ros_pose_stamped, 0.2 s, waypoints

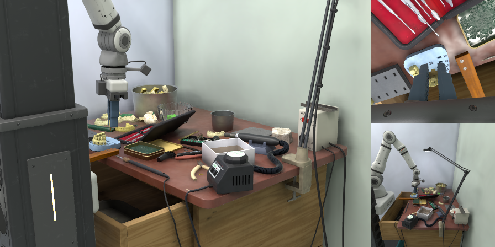R 194 -339 72, 2 7 -100, -97 23 0, 12. Base. Camera -1098 339 469, 78 -56 -27, -58 -81 -2
pose: {position: {x: 0.1938, y: -0.3392, z: 0.0719}, orientation: {x: -0.622, y: 0.782, z: 0.023, w: 0.031}}
gripper: {position: 0.0116}
base: {forward: 0.0000, left: 0.0000, turn_left: 0.000}

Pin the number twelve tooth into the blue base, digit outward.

pose: {position: {x: 0.1822, y: -0.3408, z: 0.0629}, orientation: {x: -0.627, y: 0.778, z: 0.024, w: 0.029}}
gripper: {position: 0.0000}
